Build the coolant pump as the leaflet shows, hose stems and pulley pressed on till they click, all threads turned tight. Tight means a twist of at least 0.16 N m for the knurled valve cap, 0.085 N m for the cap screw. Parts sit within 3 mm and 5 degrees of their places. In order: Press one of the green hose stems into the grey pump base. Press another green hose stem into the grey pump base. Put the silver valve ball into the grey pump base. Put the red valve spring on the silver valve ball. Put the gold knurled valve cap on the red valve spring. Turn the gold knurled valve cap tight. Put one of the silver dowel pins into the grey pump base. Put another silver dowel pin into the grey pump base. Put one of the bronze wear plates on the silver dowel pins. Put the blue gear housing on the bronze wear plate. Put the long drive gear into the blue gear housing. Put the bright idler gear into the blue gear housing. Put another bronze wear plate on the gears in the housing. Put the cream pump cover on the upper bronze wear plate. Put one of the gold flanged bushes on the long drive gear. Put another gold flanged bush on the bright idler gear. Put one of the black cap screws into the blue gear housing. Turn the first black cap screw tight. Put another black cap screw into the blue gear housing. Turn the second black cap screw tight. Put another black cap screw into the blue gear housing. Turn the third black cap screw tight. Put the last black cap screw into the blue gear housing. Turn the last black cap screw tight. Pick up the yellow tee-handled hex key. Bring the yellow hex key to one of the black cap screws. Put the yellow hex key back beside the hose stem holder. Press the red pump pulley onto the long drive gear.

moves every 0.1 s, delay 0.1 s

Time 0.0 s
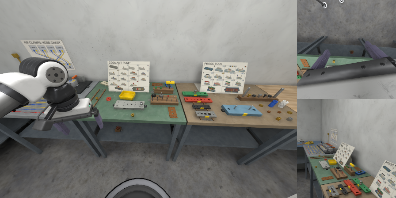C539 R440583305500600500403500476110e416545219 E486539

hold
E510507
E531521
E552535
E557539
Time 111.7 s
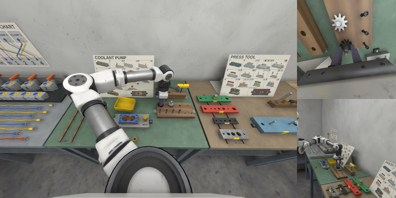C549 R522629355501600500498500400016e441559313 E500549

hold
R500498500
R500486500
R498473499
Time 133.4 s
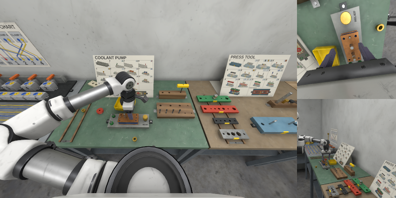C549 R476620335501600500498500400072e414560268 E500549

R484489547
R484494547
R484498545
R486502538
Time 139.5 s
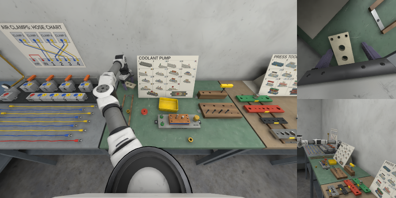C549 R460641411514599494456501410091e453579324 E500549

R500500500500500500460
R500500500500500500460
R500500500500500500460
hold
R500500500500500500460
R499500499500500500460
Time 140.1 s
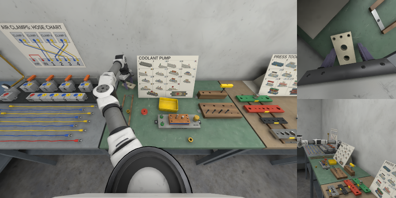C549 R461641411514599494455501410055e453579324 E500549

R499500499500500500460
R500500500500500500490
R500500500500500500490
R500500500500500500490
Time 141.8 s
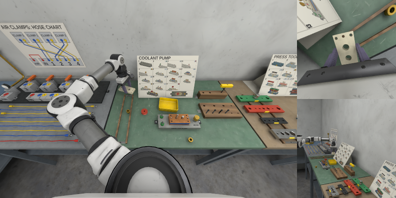C549 R465625379513599497466501406055e425570296 E500549

R526473446499494500500
R535475450500494499500
R542478455500493499500
R549482461499493500500
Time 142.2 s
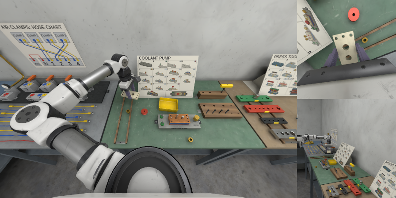C549 R479616358514599498476501403055e419564284 E500549

R554486468499494500500
R560490475500494500500
R563493480500494500500
R564496486500494500500
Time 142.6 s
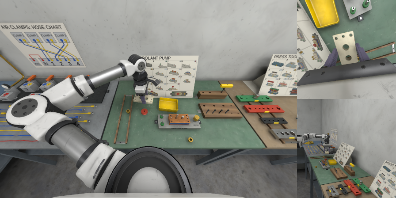C549 R503612346514599498485500401055e424558291 E500549

R564499490500494499500
R563501493500494499500
R560502496500493499500
R549502498500494500500
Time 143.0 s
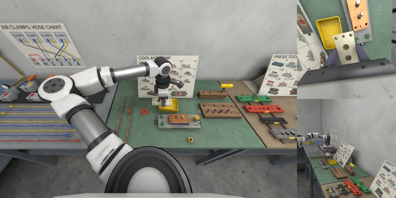C549 R530613343514599499495500400055e437554308 E500549

R536502500501495500500
R521500501
R508499500
hold
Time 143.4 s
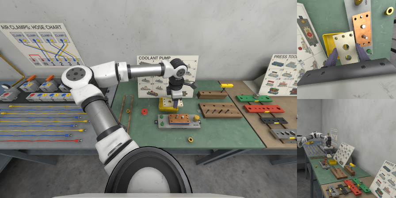C549 R540614342514599500499500400055e444552314 E500549

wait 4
R499498500
hold
hold
R500498500
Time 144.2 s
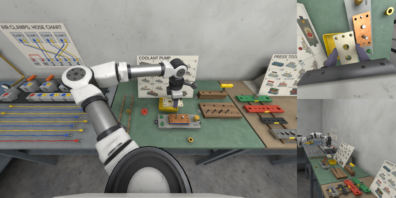C549 R540614342514599500499501400055e445553314 E500549

hold
R505499491
R512501480500499500500
R516502474500499499500
R515502473
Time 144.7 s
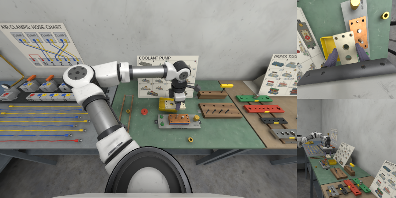C549 R543615337515599501500501400055e446552315 E500549

R515501473499499499500
R515501474
R510502483
R504504493
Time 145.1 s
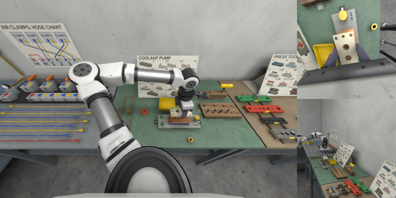C549 R550617326516599500501500400055e450550318 E500549

R500507499
R500511500
R500516500
R500521499
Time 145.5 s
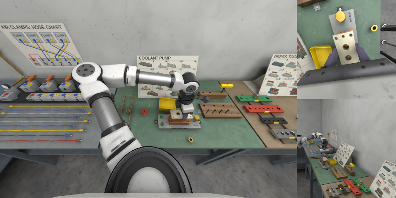C549 R550621325516599500501500400055e450552318 E500549

R500518500
R499510500
R499503500
hold
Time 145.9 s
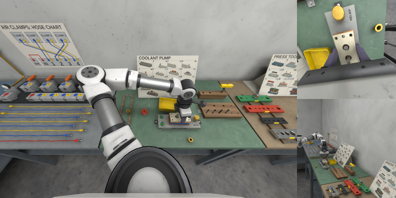C549 R550628325516599500501500400055e451555320 E500549

hold
R500500500500500500513
hold
hold
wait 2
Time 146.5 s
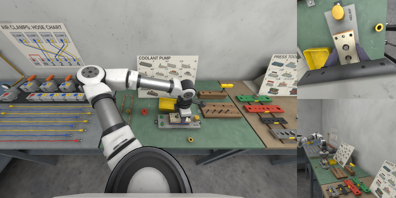C549 R550628325516599500501500400060e451555320 E500549

hold
R500499500
R500492500
R500484499500500500472
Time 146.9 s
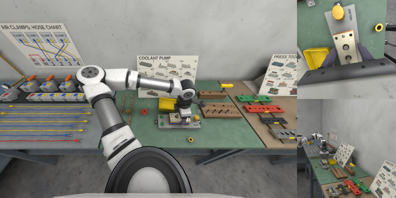C549 R550628325516599500501499400068e451555319 E500549

R504479489500500501500
R508478475500500504500
R512488462500501505500
R515502452500501506500e533488515
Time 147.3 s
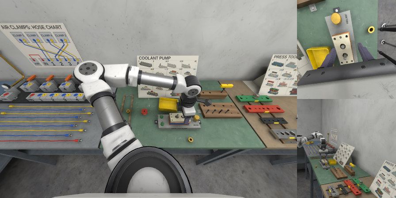C549 R552619318513599500501500400061e456548320 E500549

R515516452500500506500
R513525458499500506500e542512523
R508527471499501505500e535523520
R504525484499501504500e525517513
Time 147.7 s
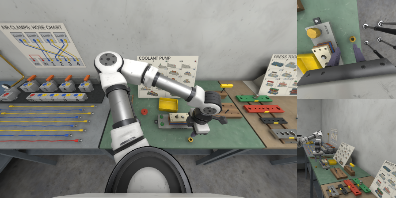C549 R557625301505600500500500400040e469548327 E500549

R501516493500500503500e513507507
hold
hold
hold
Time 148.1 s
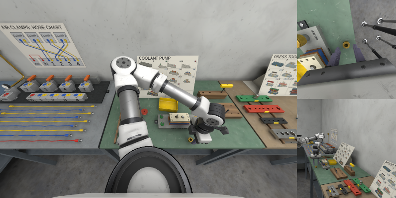C549 R558632296500600500500500400040e477553331 E500549

R501508500
R501516500
R500516500
R500512500
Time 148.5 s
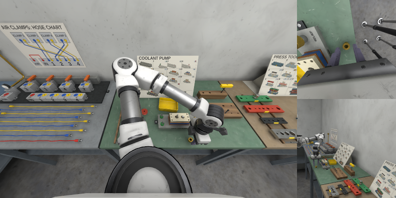C549 R559636296500600500500500400040e478554332 E500549

R500507500
hold
hold
R500499500500500500460
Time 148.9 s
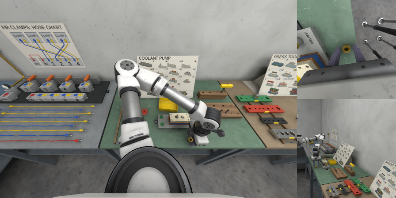C549 R559639296500600500500500400040e478556332 E500549

hold
hold
hold
hold
hold
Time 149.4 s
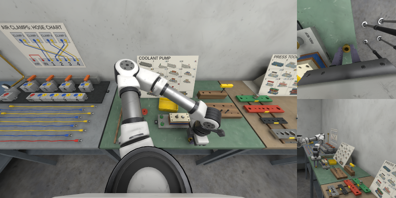C549 R559639296500600500500500400024e478556332 E500549

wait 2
R500496500
R500490500
R498478503
R496466508
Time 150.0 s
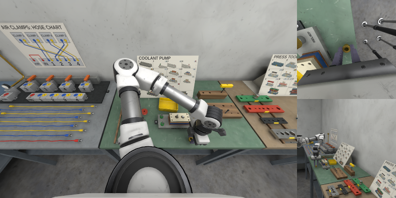C549 R558634297500600500500500400024e477553331 E500549

R491461517
R486462525
R481468532
R479474537
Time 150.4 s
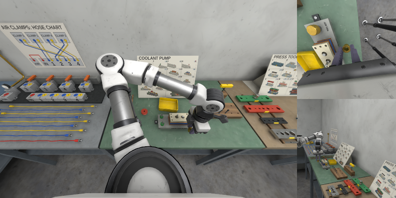C549 R554620305500600500500500400024e468548327 E500549

R478481539
R479488538
R483497531
R488503521
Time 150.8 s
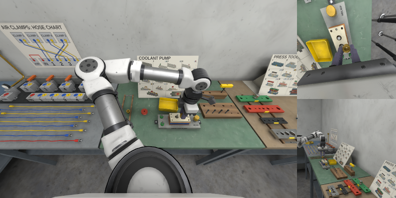C549 R545612321500600499500499400024e455548320 E500549

R494503510
R498501504
hold
hold
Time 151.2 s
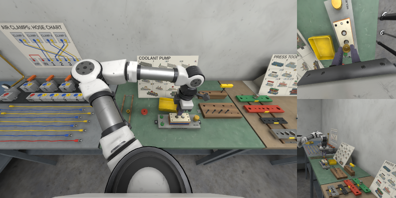C549 R542613325500600500500500400024e452549318 E500549

R501503499
R501506499
R501510500
R500514500
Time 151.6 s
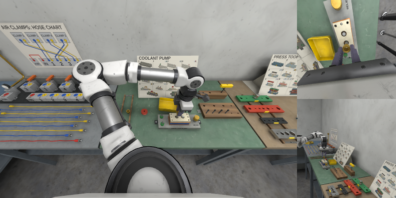C549 R543616325500600500500500400024e452550319 E500549

R500520500
R500524500
R500519500
R500511499
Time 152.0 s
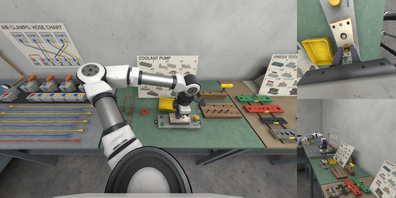C549 R543625325500600500500500400024e452554320 E500549

hold
hold
hold
R500500500500501500513
hold
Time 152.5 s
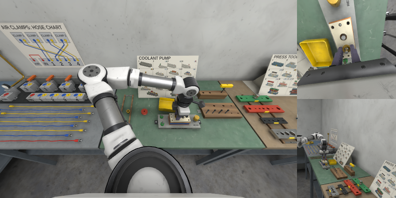C549 R543626325500600500500500400024e452554321 E500549

R500500500500500500500
hold
hold
hold
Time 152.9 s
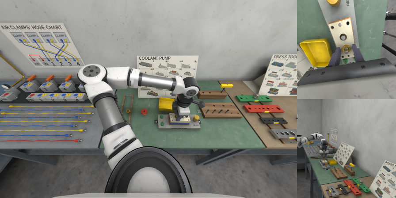C549 R543626325500600500499500400037e452555321 E500549

R500496500
R500490500
R491485502500500500503e488497492
R473485506e474500481
